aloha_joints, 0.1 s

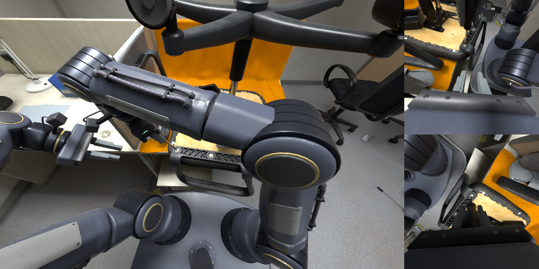R joints -68 44 9 62 -24 103 -55, 261 181 227, 17 -20 -97, 77 64 0, 27. L joints -8 -29 -45 113 10 94 71, 203 317 182, 20 -74 -65, -97 -26 0, 26. Torso joints 319. Base. Head 9 54. Camera 42 13 572, 57 9 -81, 15 -99 0
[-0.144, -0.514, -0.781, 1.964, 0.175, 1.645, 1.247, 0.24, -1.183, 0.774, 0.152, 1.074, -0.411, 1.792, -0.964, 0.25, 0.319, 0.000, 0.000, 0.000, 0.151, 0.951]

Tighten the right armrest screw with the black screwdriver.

[-0.144, -0.514, -0.780, 1.963, 0.176, 1.646, 1.248, 0.24, -1.240, 0.778, 0.038, 1.075, -0.358, 1.775, -0.482, 0.00, 0.318, 0.000, 0.000, 0.000, 0.149, 0.951]
